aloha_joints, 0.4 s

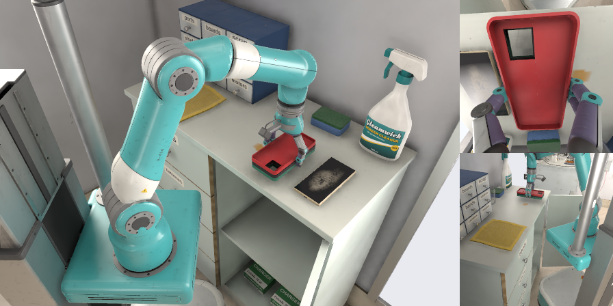R joints -30 18 94 -23 80 -128, 388 187 901, 0 0 -100, -71 71 0, 73, tips 0 -45 123, 10 42 124, -10 43 124. Torso joints 410. Camera 271 -464 1478, -2 75 -66, 100 2 -1
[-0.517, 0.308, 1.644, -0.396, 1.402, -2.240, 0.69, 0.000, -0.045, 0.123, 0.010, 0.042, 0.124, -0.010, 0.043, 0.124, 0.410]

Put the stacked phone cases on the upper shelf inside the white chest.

[-0.509, 0.273, 1.680, -0.397, 1.403, -2.247, 0.55, 0.000, -0.035, 0.123, 0.010, 0.033, 0.124, -0.010, 0.034, 0.123, 0.410]
